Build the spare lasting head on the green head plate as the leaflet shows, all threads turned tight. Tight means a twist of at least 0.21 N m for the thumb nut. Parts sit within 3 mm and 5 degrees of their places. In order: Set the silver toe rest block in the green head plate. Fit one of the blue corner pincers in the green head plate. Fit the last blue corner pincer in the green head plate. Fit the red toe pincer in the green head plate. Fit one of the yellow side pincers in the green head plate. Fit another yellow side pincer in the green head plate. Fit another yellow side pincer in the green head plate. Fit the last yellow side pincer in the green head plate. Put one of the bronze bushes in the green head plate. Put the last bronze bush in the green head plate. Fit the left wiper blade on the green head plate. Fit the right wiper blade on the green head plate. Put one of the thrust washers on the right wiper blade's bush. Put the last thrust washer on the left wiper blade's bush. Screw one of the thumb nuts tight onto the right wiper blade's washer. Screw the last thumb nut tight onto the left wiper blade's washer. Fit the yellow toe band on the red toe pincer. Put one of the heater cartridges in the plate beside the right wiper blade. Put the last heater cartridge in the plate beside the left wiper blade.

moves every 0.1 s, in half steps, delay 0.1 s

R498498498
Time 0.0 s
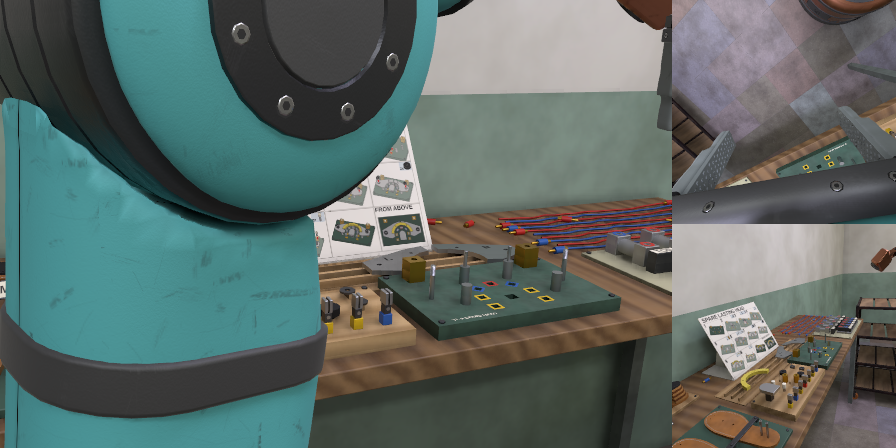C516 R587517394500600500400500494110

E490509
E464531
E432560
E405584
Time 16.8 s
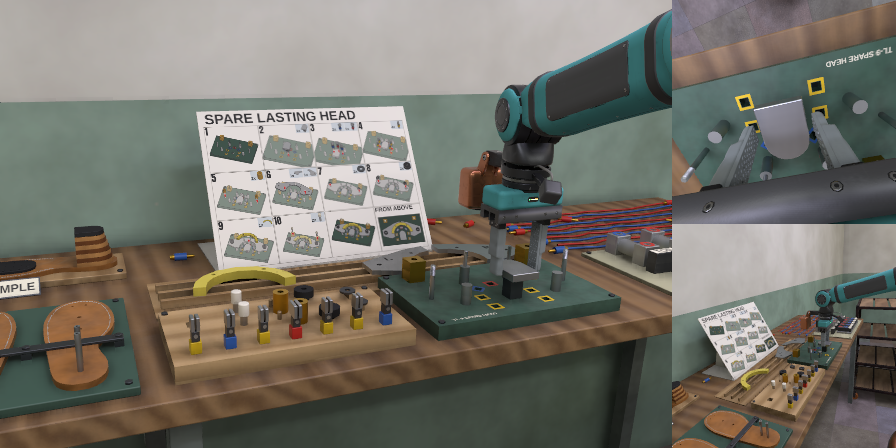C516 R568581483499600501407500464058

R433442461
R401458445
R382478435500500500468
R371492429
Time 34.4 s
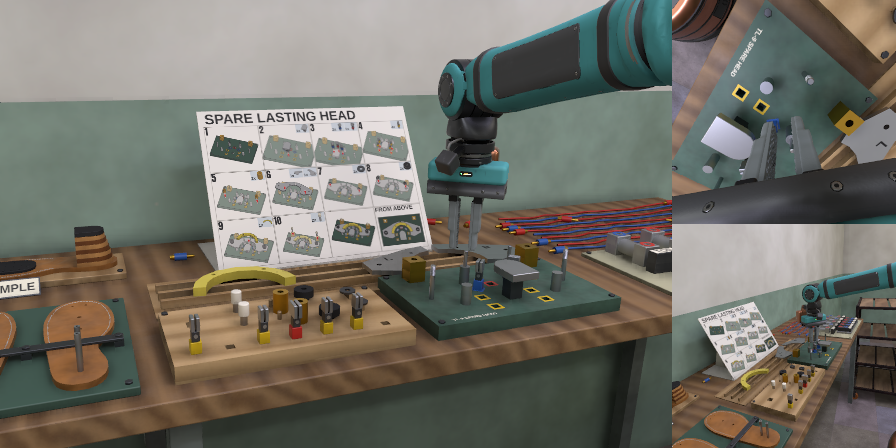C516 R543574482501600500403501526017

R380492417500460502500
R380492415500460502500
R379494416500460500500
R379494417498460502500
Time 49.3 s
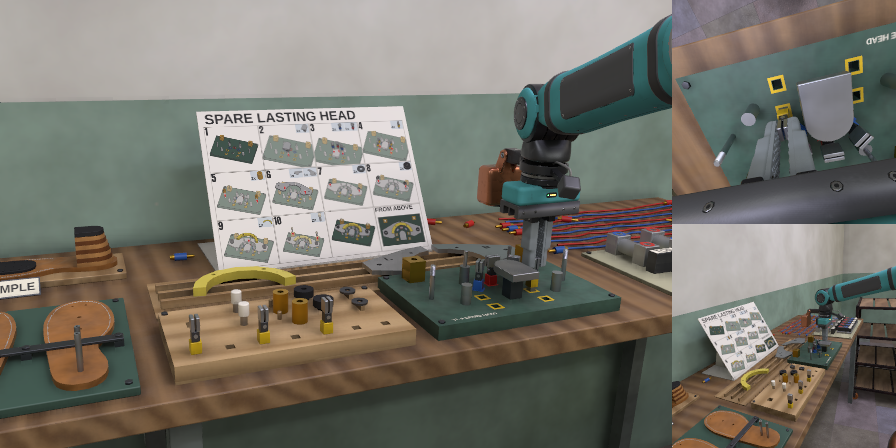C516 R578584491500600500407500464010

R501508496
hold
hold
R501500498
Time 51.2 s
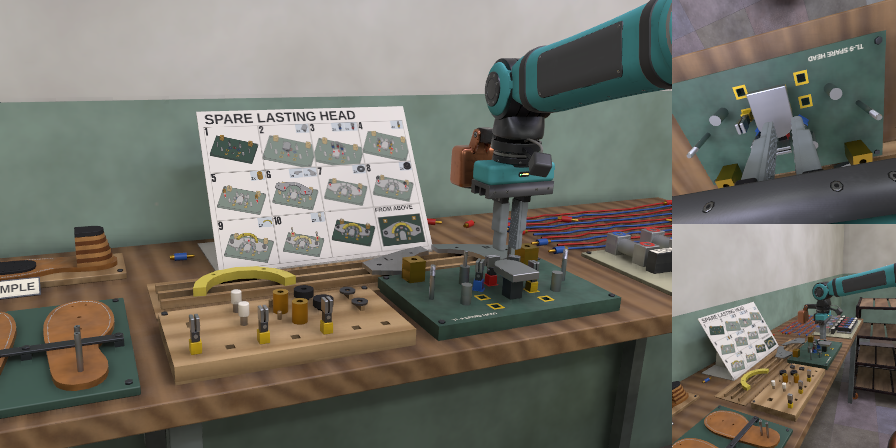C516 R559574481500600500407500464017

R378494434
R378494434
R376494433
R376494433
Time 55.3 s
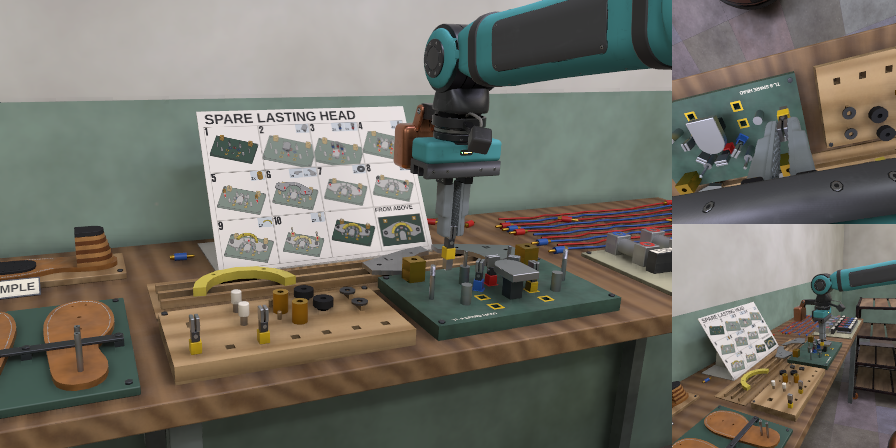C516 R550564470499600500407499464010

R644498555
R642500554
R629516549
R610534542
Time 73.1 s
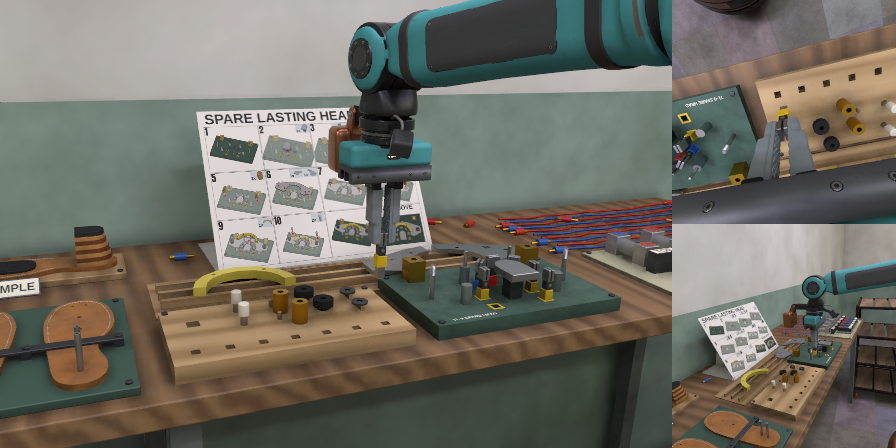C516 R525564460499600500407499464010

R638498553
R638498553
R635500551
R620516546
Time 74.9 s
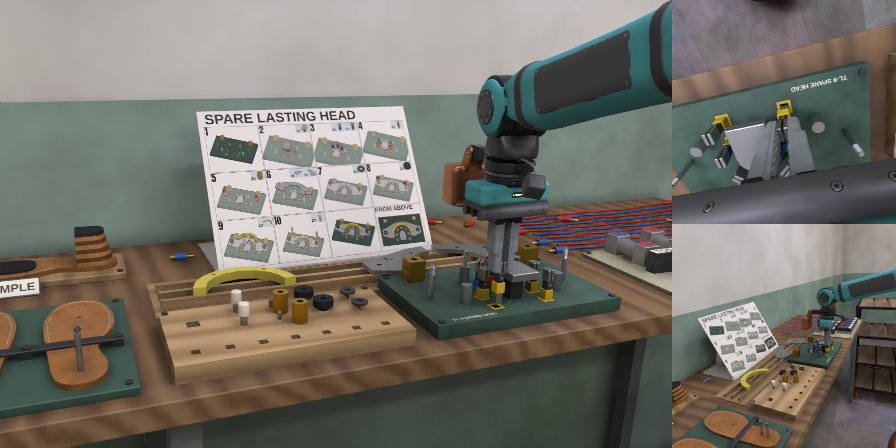C516 R560580474500600500407500464010

R501510498
R501508498
R501508498
R501508498
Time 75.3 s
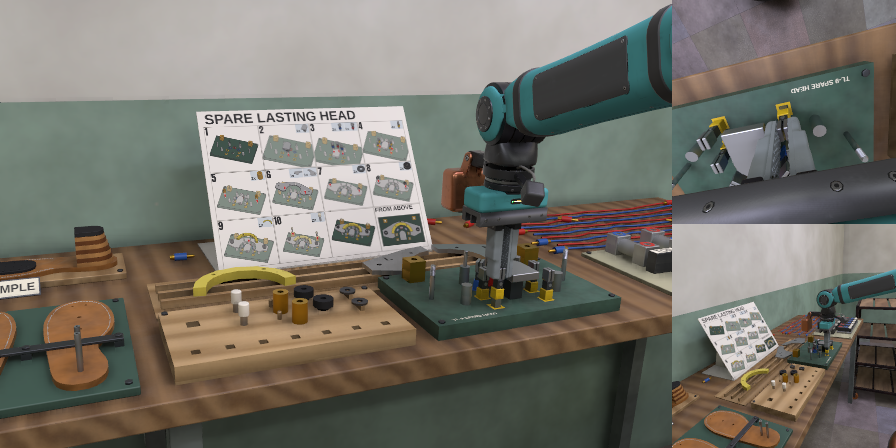C516 R560583474500600500407500464010

R501510498
R501508498
R501508498
R503508499
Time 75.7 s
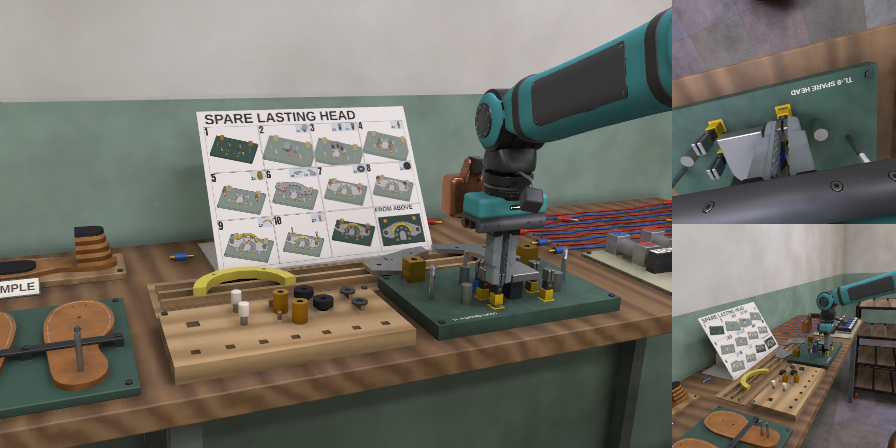C516 R560584474500600500407500464010

hold
hold
hold
R501500498500500500510
R501500498500500500507
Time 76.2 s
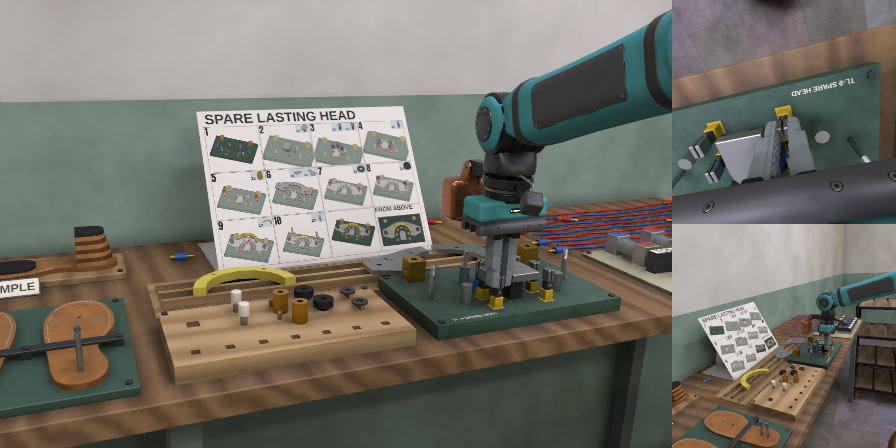C516 R560585474500600500407500464010

hold
hold
R501486496
R501468496
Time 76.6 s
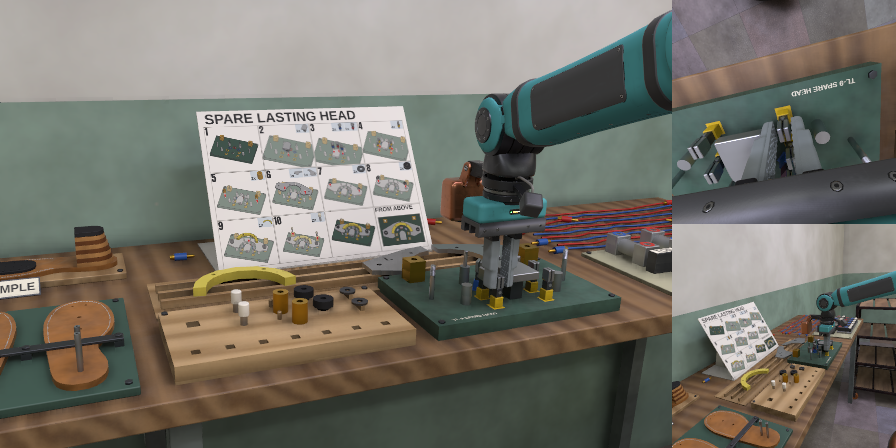C516 R560585474500600500407500464017

R481450493
R450440485
R410448477
R379470469
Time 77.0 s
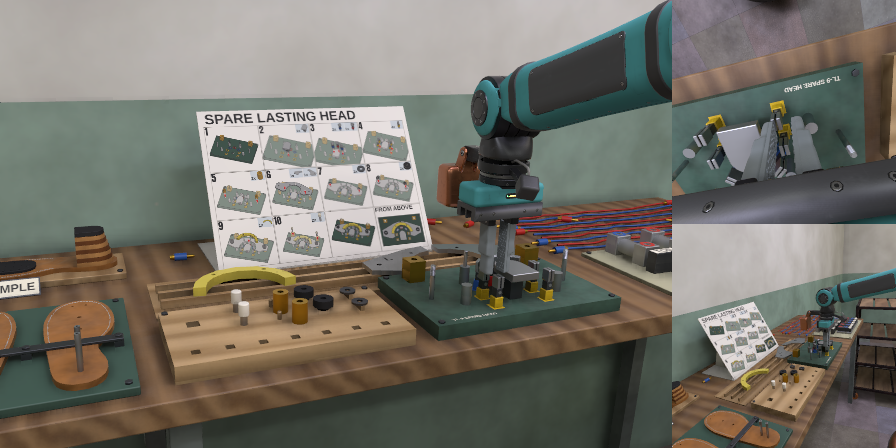C516 R554577473500600500407500464017

R361488466500500500519
R353498463
R352498463
R352498463
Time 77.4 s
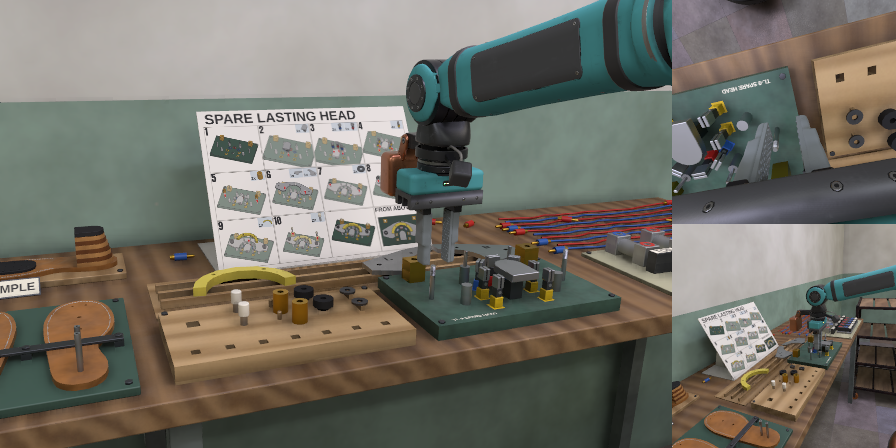C516 R529575467501600500407501464036

R353498463
R360500464
R374502467
R393506472
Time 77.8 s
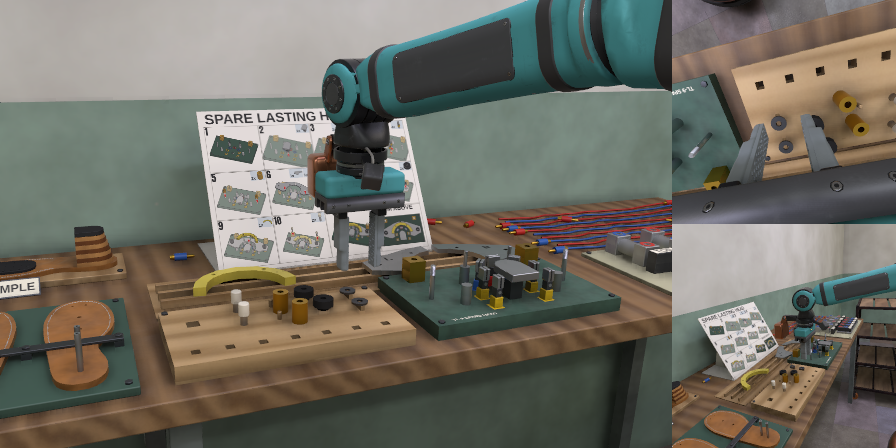C516 R499575460501600500407501464036

R424510480
R457520488
R483520494
hold
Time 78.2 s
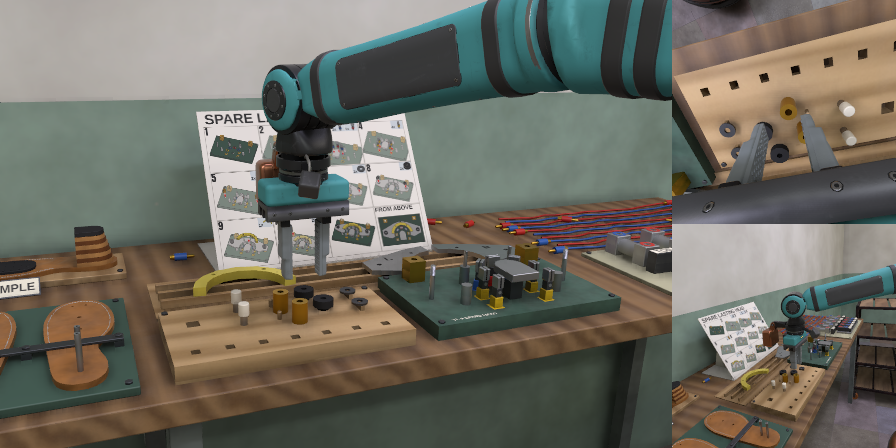C516 R489578457500600500407500464036

hold
hold
R501510498
R501524498
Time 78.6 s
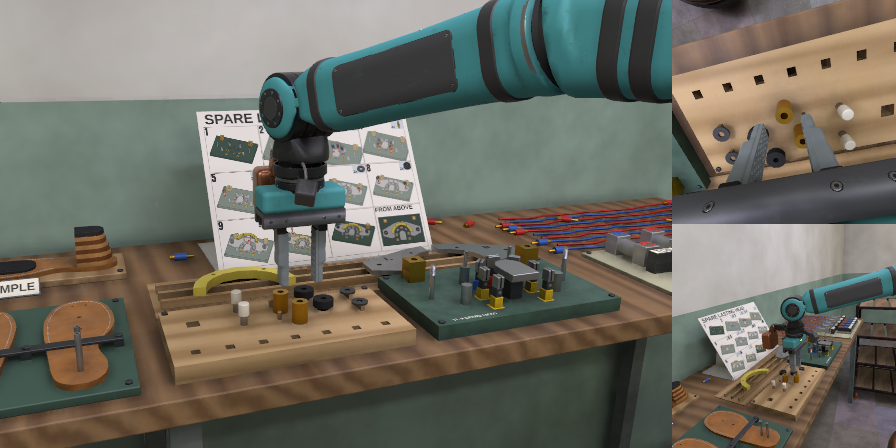C516 R489579457500600500407500464036

R501538498
R501540498
R501536496
R503526497
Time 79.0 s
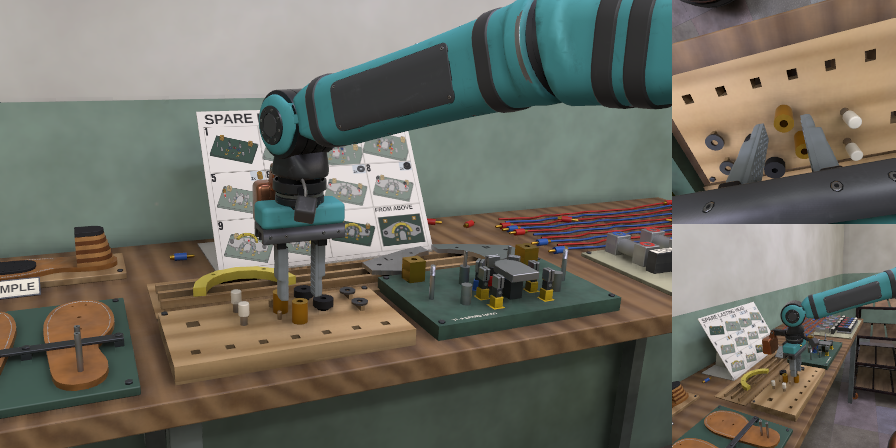C516 R488586457500600500407500464036

R503512497
R501502498500498500464
R501498498
hold
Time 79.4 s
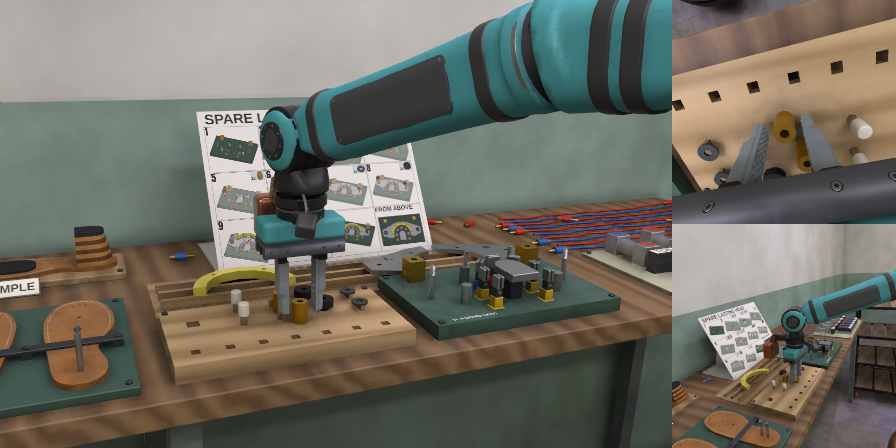C516 R489589457500600500407500464021

hold
R501496498
R501484498
R501466498
R503442497
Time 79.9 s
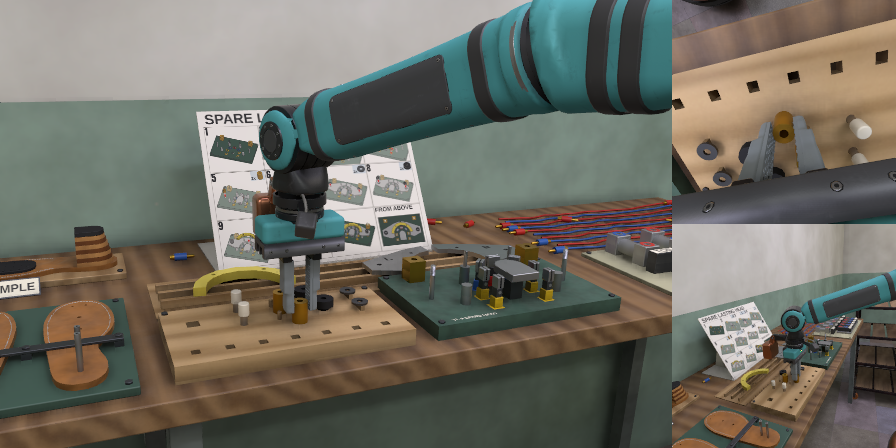C516 R489587457500600500407500464021

R508426501
R540426513
R574436529
R612460544
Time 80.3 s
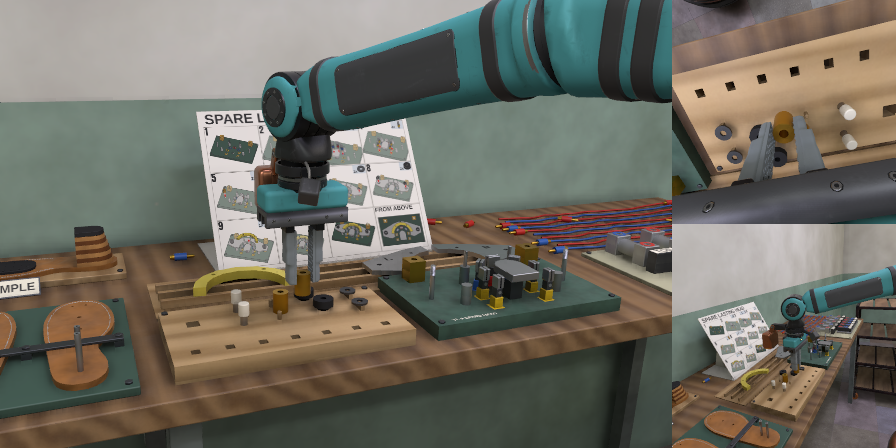C516 R495574460500600500407500463021

R628478552
R637492556
R639496557
R639498556
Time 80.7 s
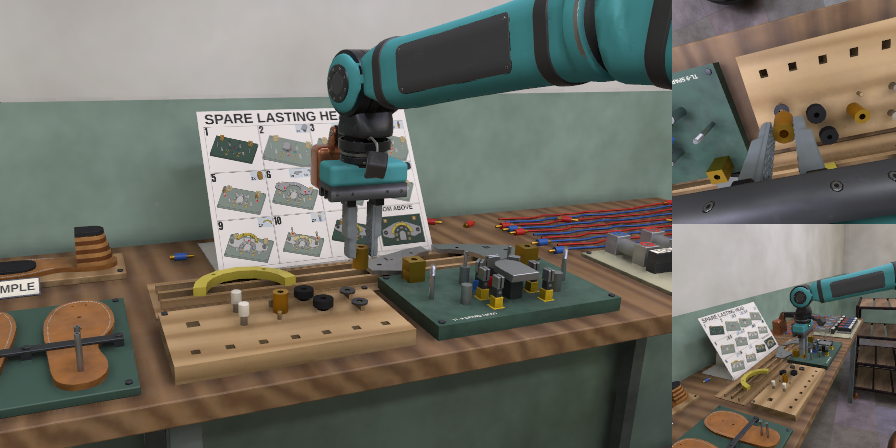C516 R515572469499600499407499464021

R639496557
R639496556
R639496556
R639498556
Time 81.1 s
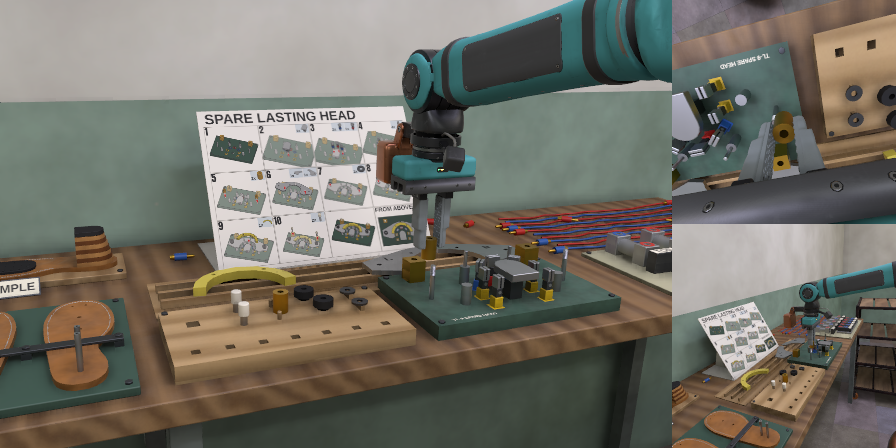C516 R541572480499600499407499464021

R639498556
R639496556
R639496557
R633496554
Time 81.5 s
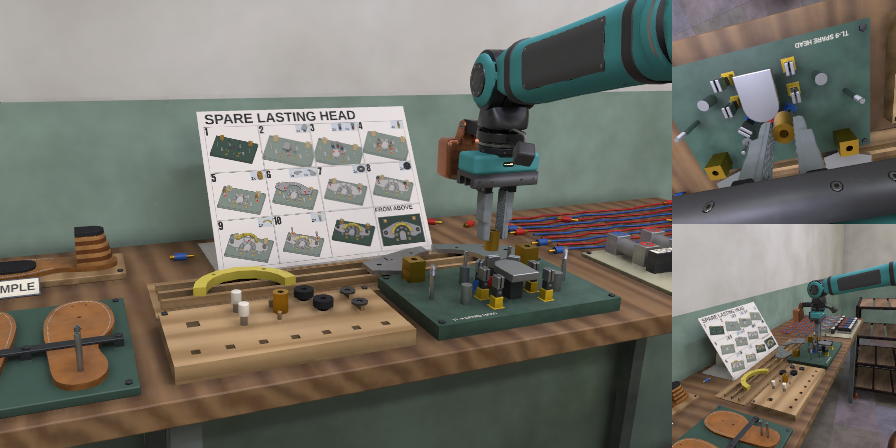C516 R569571492500600500407499464021

R626498551
R609498545
R589500535
R558506523
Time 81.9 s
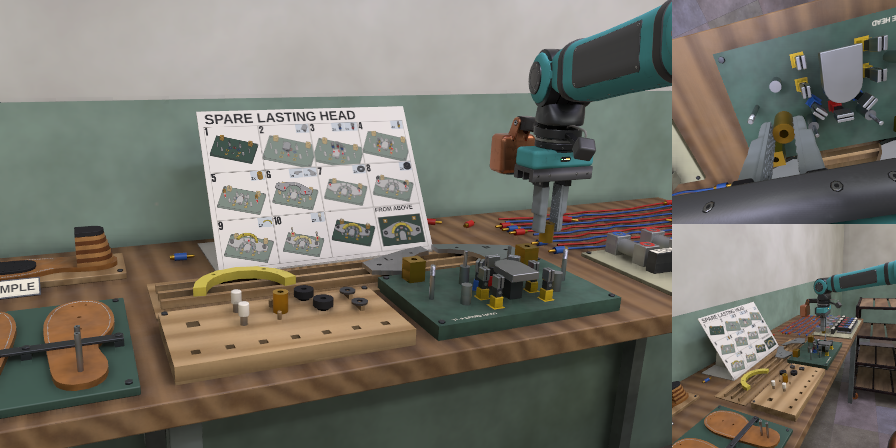C516 R590571500500600499407500464021

R532514511
R514514503
hold
hold
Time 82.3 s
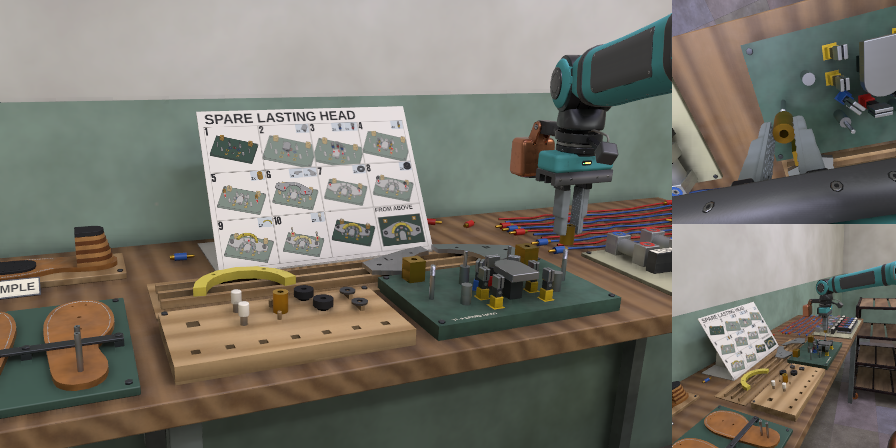C516 R594574502500600500407500463021

R501496498
hold
R501498498
R501502498
R501506498
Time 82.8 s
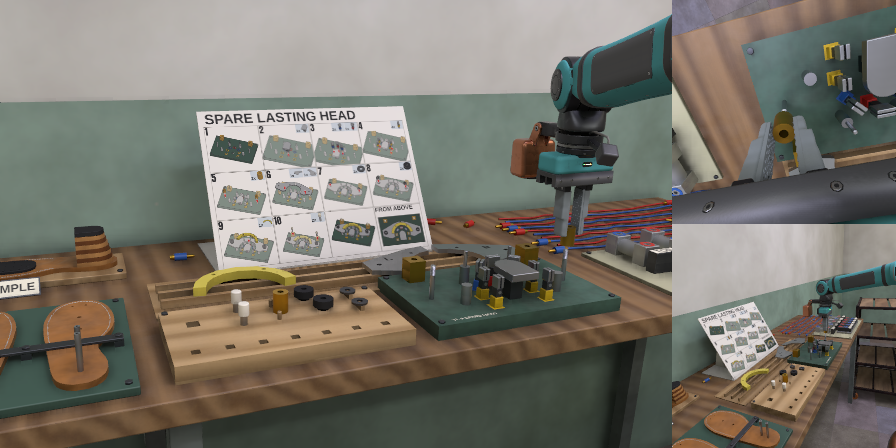C516 R594574502500600500407500464021

R501508498
R501508498
R501508498
R503510499
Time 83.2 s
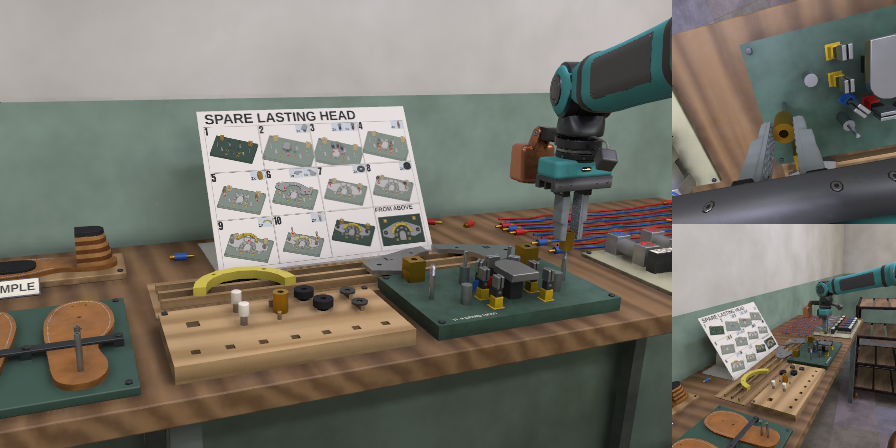C516 R594577502500600500407500464021

R503510499
R501510498
R501510498
R501510496
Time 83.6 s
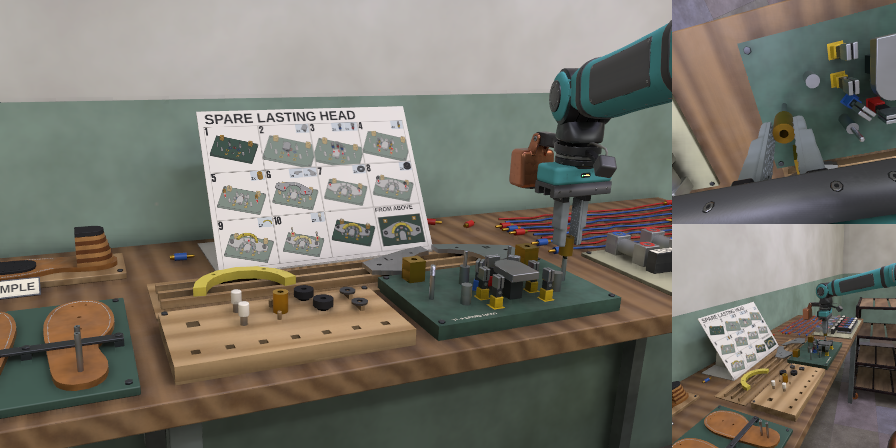C516 R594579502500600500407500464021

R501510496
R501510496
R501510498
R503510499
